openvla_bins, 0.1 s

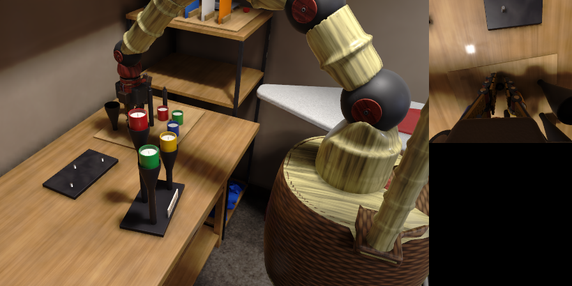R -273 -42 1216, -5 82 57, -88 -31 37, 16. Base. Camera 728, 5 -82 -57

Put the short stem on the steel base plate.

128 124 125 128 128 128 15 128 128 128
